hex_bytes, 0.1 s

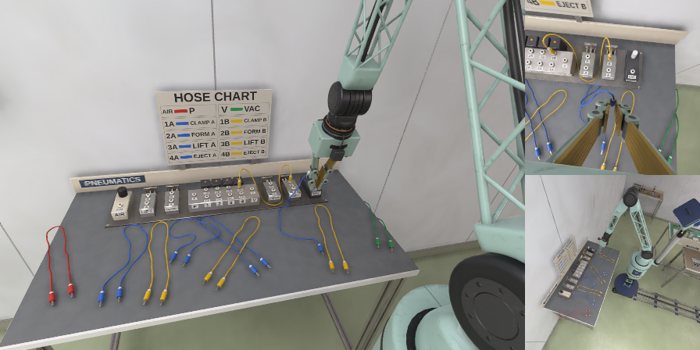R 213 555 788, -6 97 25, 98 1 19, 12. Base. Camera 721, 3 56 83, 100 -5 0

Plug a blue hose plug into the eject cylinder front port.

8DF7C584E7FE8E57F2FE6800800800
